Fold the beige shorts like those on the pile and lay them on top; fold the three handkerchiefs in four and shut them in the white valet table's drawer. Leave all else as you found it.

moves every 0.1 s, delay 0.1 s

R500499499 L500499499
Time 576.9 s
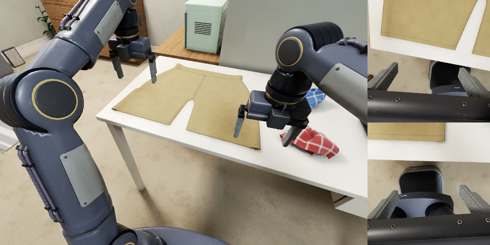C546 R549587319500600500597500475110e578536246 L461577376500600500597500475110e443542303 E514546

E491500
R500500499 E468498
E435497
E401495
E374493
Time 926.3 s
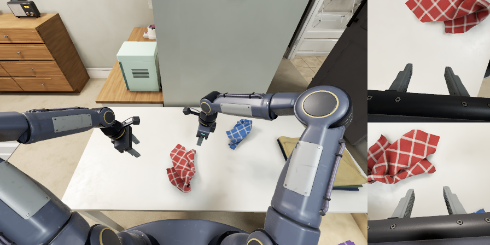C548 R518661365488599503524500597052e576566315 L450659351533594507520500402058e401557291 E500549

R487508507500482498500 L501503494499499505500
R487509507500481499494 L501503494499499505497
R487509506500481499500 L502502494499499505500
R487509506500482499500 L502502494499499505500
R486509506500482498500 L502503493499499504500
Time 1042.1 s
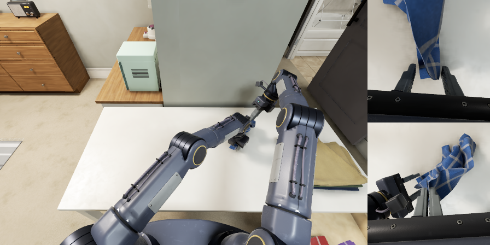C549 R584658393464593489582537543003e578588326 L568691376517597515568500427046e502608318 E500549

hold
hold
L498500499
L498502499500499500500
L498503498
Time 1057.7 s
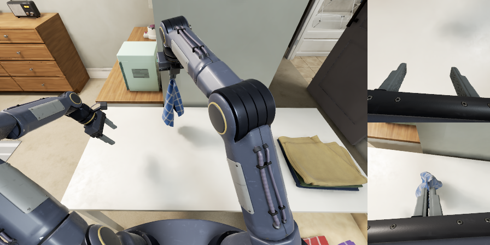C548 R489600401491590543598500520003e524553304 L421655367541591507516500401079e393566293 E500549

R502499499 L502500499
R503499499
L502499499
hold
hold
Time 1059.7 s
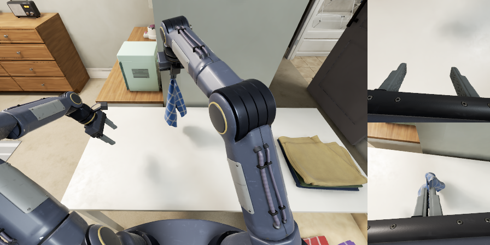C548 R489600401491590543598500520003e525553304 L421655367541591507516500401079e393566293 E500549

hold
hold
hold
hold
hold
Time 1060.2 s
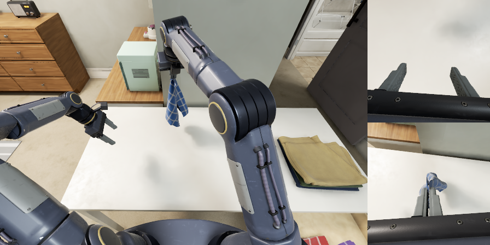C548 R489600401491590543598500520003e525553304 L421655367541591507516500401079e393566293 E500549

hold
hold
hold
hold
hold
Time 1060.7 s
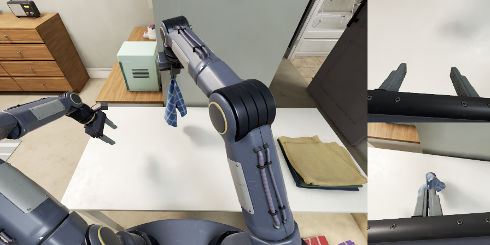C548 R489600401491590543598500520003e525553304 L421655367541591507516500401079e393566293 E500549

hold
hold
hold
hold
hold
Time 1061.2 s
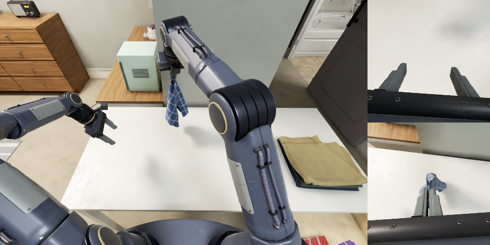C548 R489600401491590543598500520003e525553304 L421655367541591507516500401079e393566293 E500549

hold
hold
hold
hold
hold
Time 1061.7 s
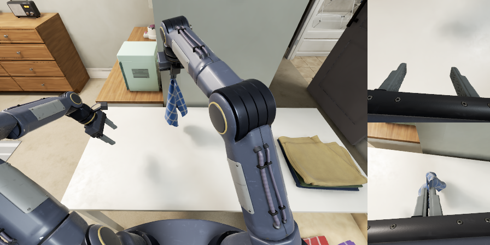C548 R489600401491590543598500520003e525553304 L421655367541591507516500401079e393566293 E500549

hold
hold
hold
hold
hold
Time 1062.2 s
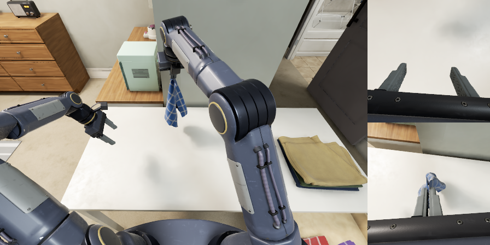C548 R489600401491590543598500520003e525553304 L421655367541591507516500401079e393566293 E500549

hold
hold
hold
R503511497499501500500
R504523496498501500500
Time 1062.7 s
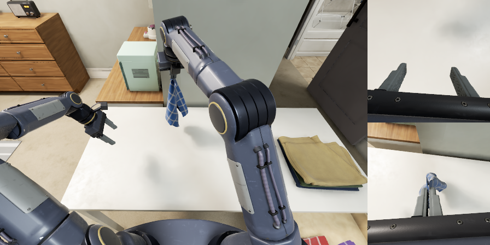C548 R489600401491590543598500520003e525553304 L421655367541591507516500401079e393566293 E500549

R503529495498500500500
R503528494497500500500
R503526492497500499500
R503524491497500499500
R503523489497501500500
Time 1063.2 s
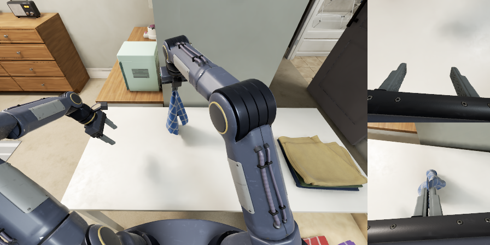C548 R490615399493592538598500519003e525553304 L421655367541591507516500401079e393566293 E500549

R503523488496501500500e495502500
R503521486496501499500
R503521484495502499500
R504520480495502499500
R504519478495502499500
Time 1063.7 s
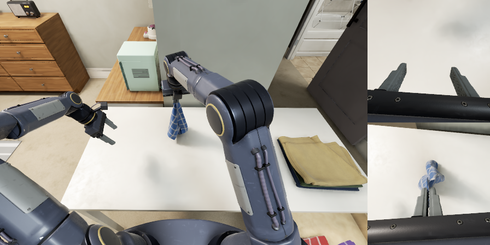C548 R491627392494595531599500517003e523553303 L421655367541591507516500401079e393566293 E500549

R504518477495502499500
R504518476495501500500
R504519475495501500500
R504518475495502499500
R504517476495502499500
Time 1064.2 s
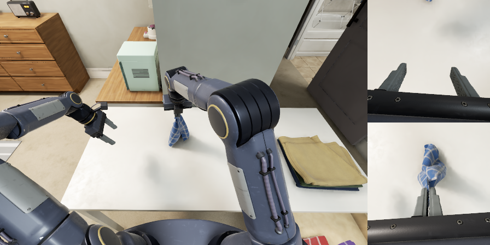C548 R493638380496597523599501514003e524551300 L421655367541591507516500401079e393566293 E500549

R504518477495502499500
R504518478496501499500
R504518478496501500500
R505518477496501500500
R505518477496501500500
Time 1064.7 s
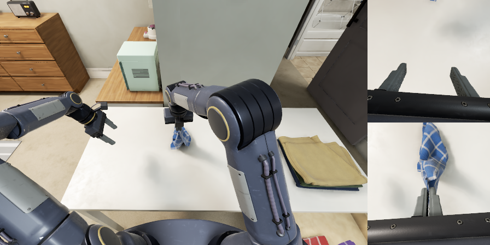C548 R494647369498599515599500512003e523549298 L421655367541591507516500401079e393566293 E500549

R504517478496501499500
R505518478496502499500
R505518478496502500500
R505517477496501500500
R505516477496501500500
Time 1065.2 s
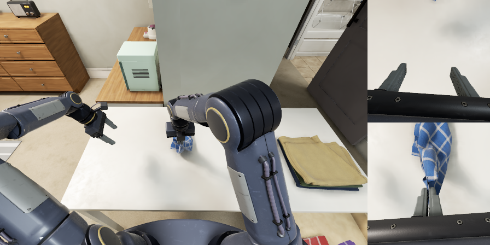C548 R496657358499600508600500509003e523549297 L421655367541591507516500401079e393566293 E500549

R505516476496501500500
R505516476496502500500
R505515477496501499500
R505515476
R505514476499500500500
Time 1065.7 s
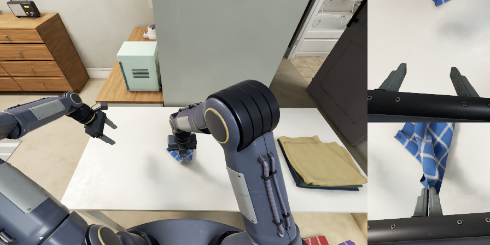C548 R498666345500600500600500507003e522549297 L421655367541591507516500401079e393566293 E500549

R505513476
R505513476
R505513476
R505513475
R505512475
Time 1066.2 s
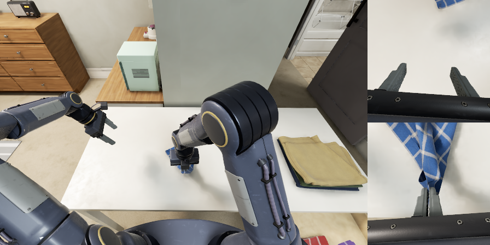C548 R500674333500600500600500507003e521549296 L421655367541591507516500401079e393566293 E500549

R506511475
R506511475
R505510476
R504506484
hold
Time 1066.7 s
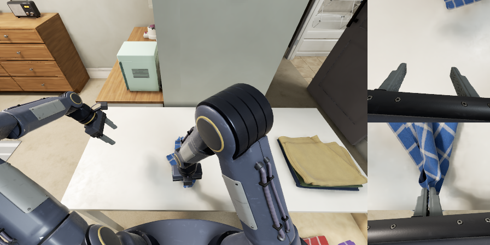C548 R503680320500600500600500507003e518549294 L421655367541591507516500401079e393566293 E500549

hold
hold
hold
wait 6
R501506497
R502513494
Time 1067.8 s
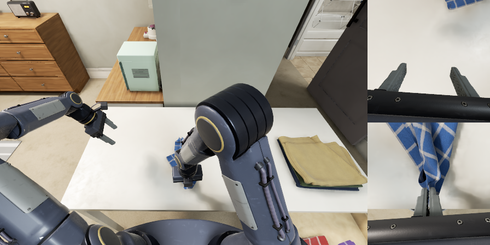C548 R503680320500600500600500507003e518549294 L421655367541591507516500401079e393566293 E500549

R503516494
R502516496
R502516498
R502515499500500500514
R502509499
